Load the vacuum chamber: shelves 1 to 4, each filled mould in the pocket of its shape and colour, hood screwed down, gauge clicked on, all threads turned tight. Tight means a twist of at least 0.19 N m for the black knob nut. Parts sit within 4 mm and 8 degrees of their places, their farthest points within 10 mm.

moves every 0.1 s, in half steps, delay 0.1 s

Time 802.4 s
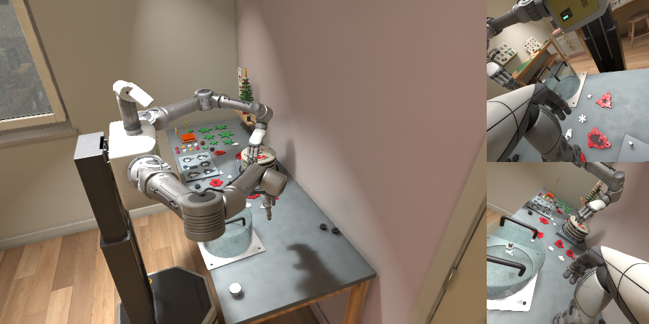C532 R518700482501600500494500600057t512509634i525583636m507580636r489583631e473623388 L509704588500600501537499593052t513482634i524412635m507415635r489415631e445643647

R440522523500452502500t502511500i500495500r500496500 L465498371496458499500t500499500i500510500m500505500r500505500e503482496
R461512516500470502500t502511500 L465498369496458499500t500499500i500505500m500504500r500504500
R480506509500486502500t500504499i500495499m500497499 L465498369496458497500i500501500m500501500
Rt501516496i499489497m500494498 L466498367498458498500t500495500i500502500m500501500
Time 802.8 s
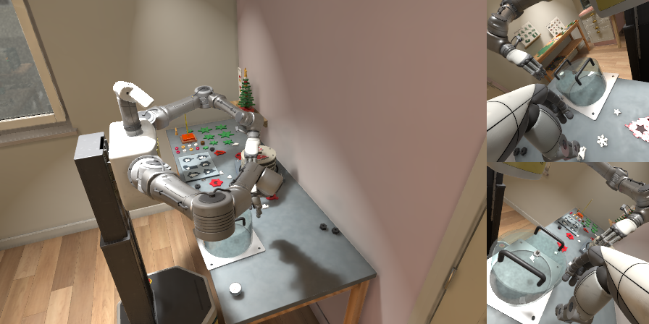C532 R507704486500600500464500593037t514523634i525576636m507577635r489578631e479626391 L502704559500600501504499600039t514477634i524422635m507422635r489422631e446639645

Rt500501500i500501500m500501500 L465498369498458498500t500499500i500501500m500501500
R498498500500500500500t500504500i500501500m500500501 L465498371496458499500t500499500i500502500
Rt499495502i501506501m500503501 L466498379496462499500i501500500
L470496394496466497500
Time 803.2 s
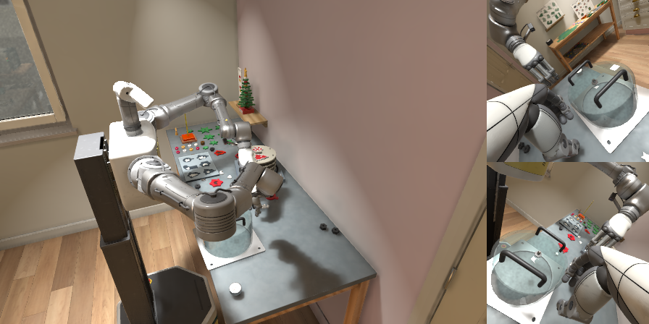C532 R507704486500600500464500593031t515527633i525574635m507576635r489577631e480627391 L496704534499600501476499597035t514475634i525424635m507423635r489423631e455634635

L477498424496476497500
L485498451496484497500
L491498478
L495498493
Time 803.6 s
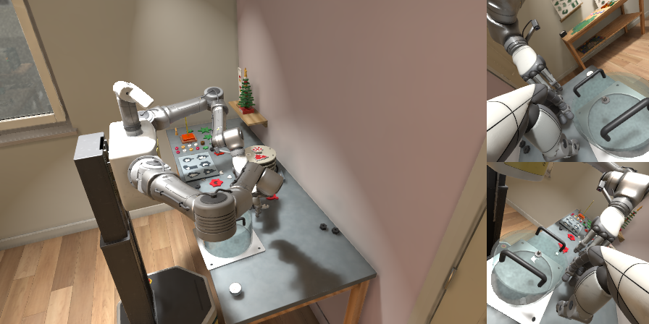C532 R507704486500600500464500593035t514525634i525576635m507577635r489577631e480627392 L493704522500600500464500593036t514475634i525423635m507423635r489423631e460638629

hold
hold
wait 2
R495498503
hold
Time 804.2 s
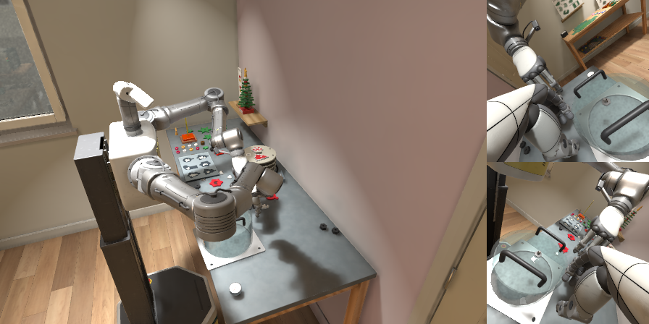C532 R507704486500600500464500593035t514525634i525576635m507577635r489577631e480627391 L493704522500600500464501593036t514475634i525423635m507423635r489423631e460638629

hold
hold
R498492502 L498494502
R498484502 L498488502
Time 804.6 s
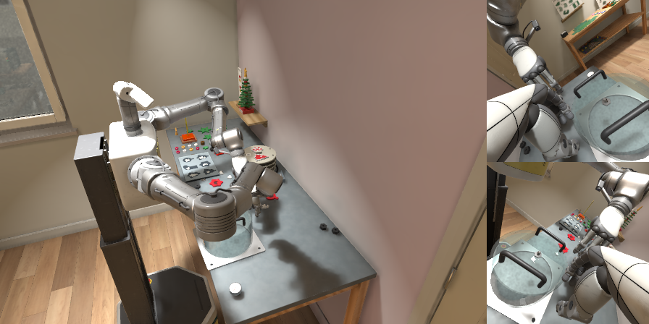C532 R507704487500600500464500593035t514525634i525576635m507577635r489577631e480627392 L493704522500600499464501593036t514475634i525423635m507423635r489423631e460638629

hold
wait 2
R498498502
hold
B498506496
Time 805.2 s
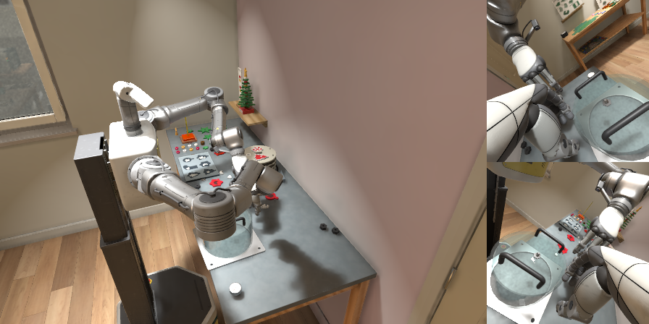C532 R507703487500600500464500593035t514525634i525576635m507577635r489577631e479626391 L493703522500600500464501593036t514475634i525423635m507423635r489423631e460637629

B495518488
B491532479
B488544472
B485553467
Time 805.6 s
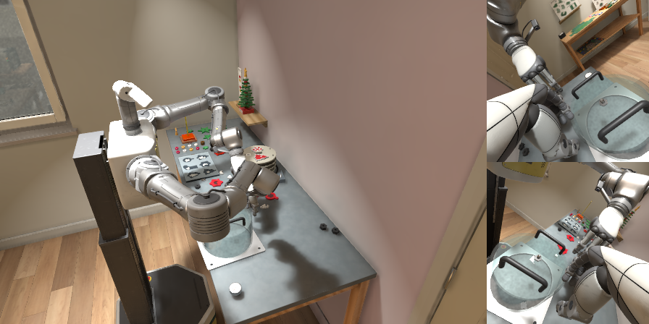C532 R503703487499600500467499594035t514525634i525576635m507577635r489577631e472626394 L490703523500600500467500594036t514475634i525423635m507423635r489423631e459637633

B484560462
B483564460
R500500498 B484565459
B484563460
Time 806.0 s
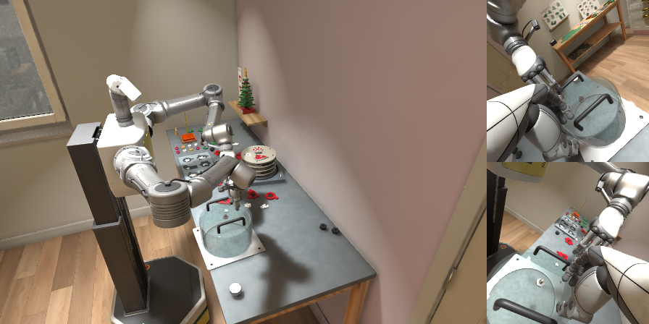C532 R486702496500600500477500597035t514525634i525576635m507577635r489577631e446626405 L477703533500600499477501597036t514475634i525423635m507423635r489423631e458637644

B485557464
B487548470
L498498498 B490537476
B493525483
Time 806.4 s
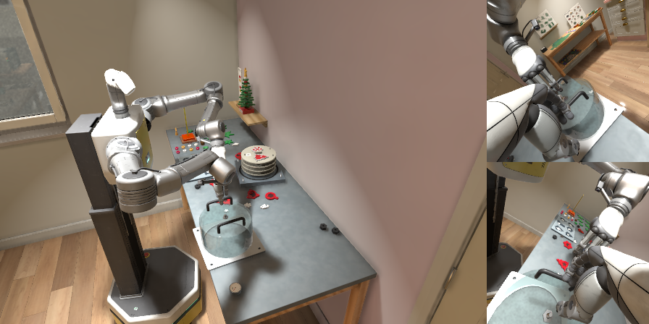C532 R470702506500600500487500599035t514525634i525576635m507577635r489577631e421626419 L465703544500600499487501599036t514475634i525423635m507423635r489423631e458637655

B496512492
hold
hold
hold
